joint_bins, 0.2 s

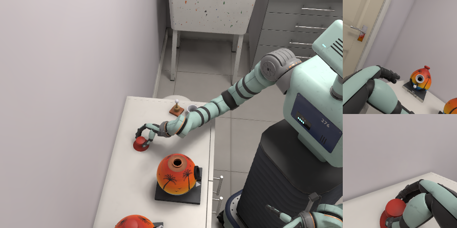R joints 16 26 -4 100 6 -89 143, 546 -404 31, 71 2 -71, 4 -100 0, 34, tips 12 15 104, 18 63 105, 3 61 105. L joints -19 11 -11 141 34 -38 70, 375 132 147, 50 -83 -26, -87 -48 -11, 81, tips 13 10 103, 18 -89 104, 3 -89 105. Torso joints 244. Base. Camera 827 334 1188, -31 -54 -78, -87 50 0

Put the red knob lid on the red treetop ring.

129 127 131 132 131 123 125 61 128 130 127 127 126 128 128 127 128 128 128 128 128 128 128 128 255 128 128 128 128 128 128 128 128 128 128 128 128 128
